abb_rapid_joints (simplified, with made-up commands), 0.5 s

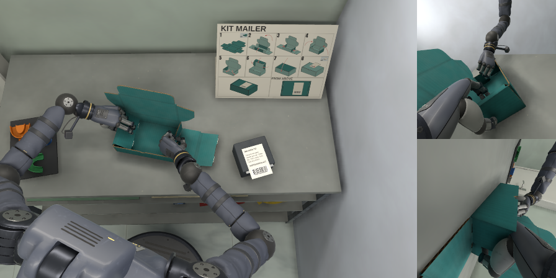R joints 30 27 -65 98 8 -28 -42, 548 12 34, 88 4 -47, -9 99 -8, 0, tips 21 35 106, 19 48 109, 7 45 63, -10 42 56, -22 42 50. L joints 29 42 -34 78 108 -68 -83, 514 198 44, 9 -38 -92, -8 92 -38, 46, tips 15 -16 124, 24 -77 126, 6 -77 125, -9 -40 63, -21 -39 60. Torso joints 775. Base. Camera 80 -228 1314, 35 9 -93, 26 -97 1
T_ROB_R: MoveAbsJ [30.3,27.0,-64.5,98.4,8.5,-28.3,-42.2], v10, fine, tool0;
T_ROB_R: g_MoveTo 0.0;
T_ROB_R: Set_thumb [20.5,35.1,106.2];
T_ROB_R: Set_index [19.5,48.5,108.6];
T_ROB_R: Set_middle [6.6,45.3,62.6];
T_ROB_R: Set_ring [-10.0,42.5,55.7];
T_ROB_R: Set_little [-21.9,42.0,50.5];
T_ROB_L: MoveAbsJ [29.2,42.2,-34.2,78.4,107.9,-68.2,-83.4], v10, fine, tool0;
T_ROB_L: g_MoveTo 46.2;
T_ROB_L: Set_thumb [15.0,-15.9,124.5];
T_ROB_L: Set_index [23.8,-76.7,125.8];
T_ROB_L: Set_middle [6.3,-77.5,125.1];
T_ROB_L: Set_ring [-9.4,-39.9,63.5];
T_ROB_L: Set_little [-21.4,-39.2,59.7];
Set_torso [774.6];
Set_base [0.0,0.0,0.0];

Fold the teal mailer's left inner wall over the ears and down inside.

T_ROB_R: MoveAbsJ [28.8,26.3,-64.1,96.4,6.2,-25.8,-42.5], v30, fine, tool0;
T_ROB_R: Set_thumb [20.0,53.3,94.6];
T_ROB_R: Set_index [24.1,29.2,90.4];
T_ROB_R: Set_middle [6.6,44.5,62.9];
T_ROB_R: Set_ring [-10.3,41.9,56.0];
T_ROB_R: Set_little [-21.4,41.5,50.7];
T_ROB_L: MoveAbsJ [34.4,42.3,-40.9,79.7,97.6,-68.9,-73.4], v60, fine, tool0;
T_ROB_L: g_MoveTo 37.9;
T_ROB_L: Set_thumb [15.1,-19.9,124.5];
T_ROB_L: Set_index [23.9,-72.4,125.3];
T_ROB_L: Set_middle [6.3,-70.1,125.2];
T_ROB_L: Set_ring [-9.8,-40.1,67.1];
T_ROB_L: Set_little [-20.6,-39.2,59.8];
Set_torso [773.0];
